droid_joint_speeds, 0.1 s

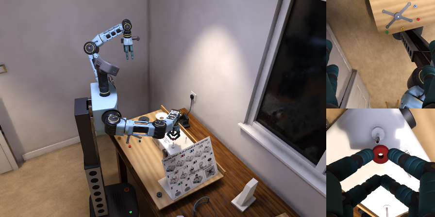R joints 81 15 -101 71 86 -74 -100, 520 -50 262, -1 -1 -100, -92 39 1, 14, tips 19 -15 130, 19 15 130, -19 5 127, -19 -5 127. L joints 24 147 2 90 -32 115 -88, 271 393 772, 0 0 -100, 0 -100 0, 112, tips 19 66 131, 19 -66 131, -19 -66 131, -19 66 131. Torso joints 891. Base. Camera 44 -1402 1607, 22 77 -60, 97 -26 3

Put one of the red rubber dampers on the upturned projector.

[-0.01, -0.02, 0.00, -0.03, 0.00, 0.00, -0.01, 1.00, 0.000, 0.000, 0.000, 0.000, 0.000, 0.000, 0.000, 0.000, 0.000, 0.000, 0.000, 0.000, -0.01, -0.01, -0.01, -0.01, -0.01, 0.00, -0.01, 0.00, 0.000, 0.000, 0.000, 0.000, 0.000, 0.000, 0.000, 0.000, 0.000, 0.000, 0.000, 0.000, 0.000, 0.000, 0.000, 0.00]
